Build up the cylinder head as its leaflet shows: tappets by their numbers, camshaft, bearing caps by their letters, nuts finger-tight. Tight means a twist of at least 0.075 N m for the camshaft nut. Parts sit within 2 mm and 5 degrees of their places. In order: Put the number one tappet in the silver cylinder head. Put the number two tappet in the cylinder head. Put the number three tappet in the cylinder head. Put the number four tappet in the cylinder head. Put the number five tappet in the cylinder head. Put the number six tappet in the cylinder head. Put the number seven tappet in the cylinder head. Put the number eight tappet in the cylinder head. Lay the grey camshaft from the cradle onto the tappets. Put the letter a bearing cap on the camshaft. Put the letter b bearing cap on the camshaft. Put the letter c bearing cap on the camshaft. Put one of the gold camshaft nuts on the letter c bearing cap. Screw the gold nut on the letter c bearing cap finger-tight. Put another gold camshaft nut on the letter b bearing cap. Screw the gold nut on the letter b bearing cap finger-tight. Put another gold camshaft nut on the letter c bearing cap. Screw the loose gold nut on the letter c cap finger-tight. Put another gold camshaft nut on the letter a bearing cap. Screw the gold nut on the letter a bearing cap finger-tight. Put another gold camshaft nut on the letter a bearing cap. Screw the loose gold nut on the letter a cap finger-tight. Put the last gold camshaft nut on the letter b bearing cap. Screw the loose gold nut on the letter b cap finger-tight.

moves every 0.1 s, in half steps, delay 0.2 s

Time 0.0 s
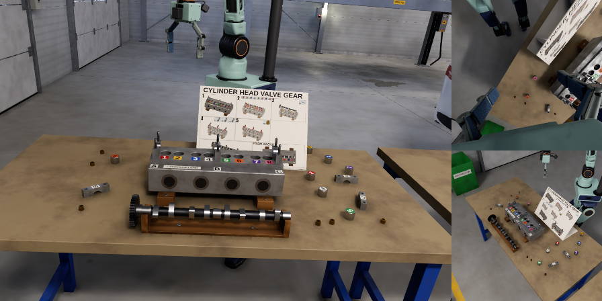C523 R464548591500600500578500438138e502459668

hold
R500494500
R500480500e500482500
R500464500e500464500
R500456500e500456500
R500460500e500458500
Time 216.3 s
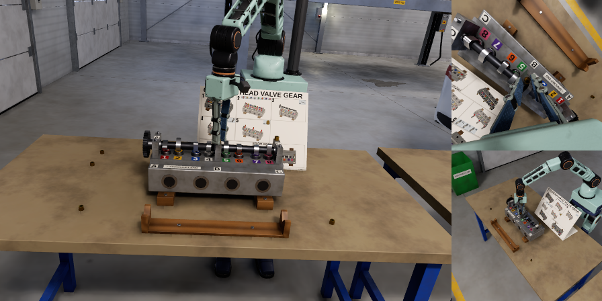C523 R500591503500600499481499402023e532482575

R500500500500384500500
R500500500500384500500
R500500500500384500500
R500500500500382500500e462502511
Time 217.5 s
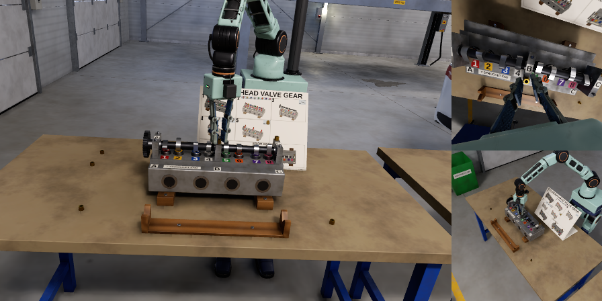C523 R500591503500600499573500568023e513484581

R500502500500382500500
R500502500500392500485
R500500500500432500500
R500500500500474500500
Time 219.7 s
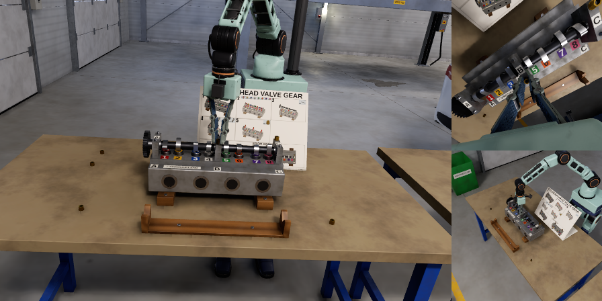C523 R500591503500600499582499443012e523482578

R501500502502616499500
R503500501502618499500
R503500501500616500500
R503500501500618500500
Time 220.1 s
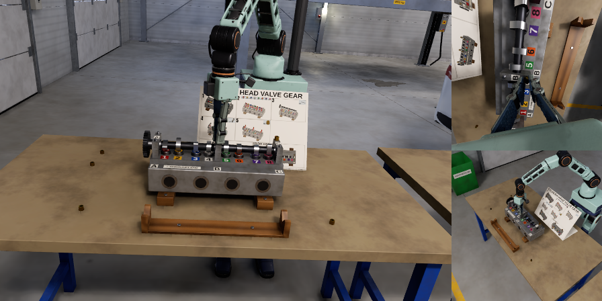C523 R500591503501600500520499402012e529482576

R503500501500616500500
R503500501500616500500
R503500501500618500500
R503500501500618500500
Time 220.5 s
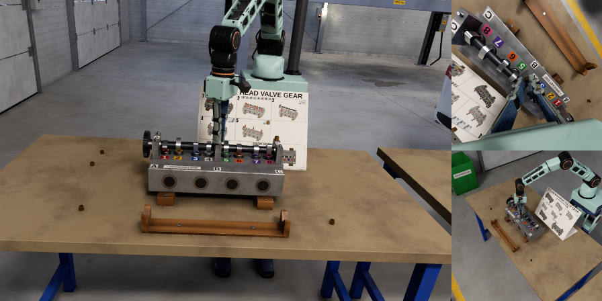C523 R500592503500600499438500421012e535483574

R503500501500616500500
R503500501500616500500
R502500499500610500510e522512490
R502500499502568499500
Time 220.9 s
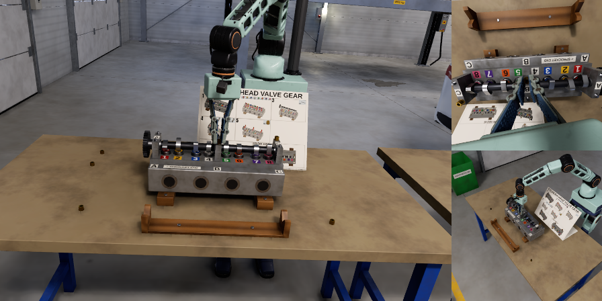C523 R500592503500600499400500497012e542485571

hold
R498498501501504502500
R498500501501492502500
R500500500500452500500
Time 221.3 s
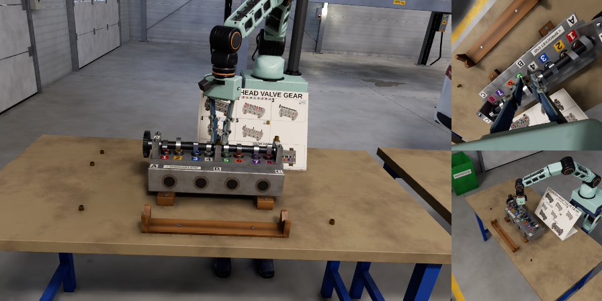C523 R501592503501600500407501538023e544486570

R500500500500408500500
R498500501500386500500
R500500500500384500500
R500500500500384500500
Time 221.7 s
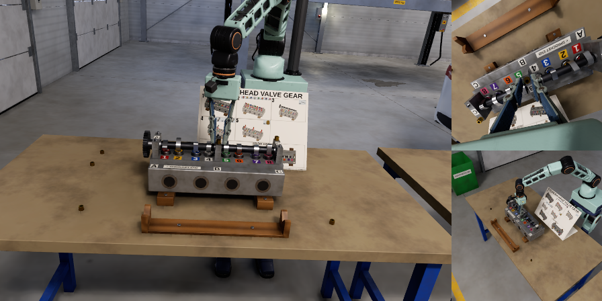C523 R500592503500600500402500482023e540484572

R500500500500382500500
R500500500500384500500
R500500500502386499500
R500500500502382499500
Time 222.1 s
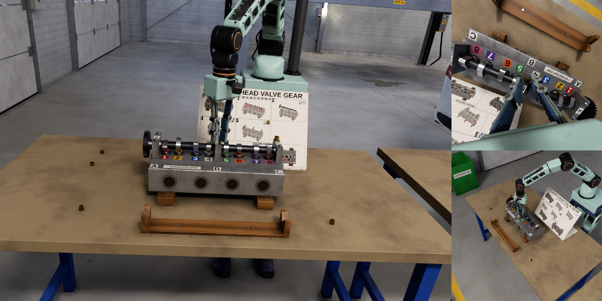C523 R500592503499600499450499413023e534482574

R500500500500384500500
R500500500499384498500
R500500500502384499500
R497500499500384500500e463502510
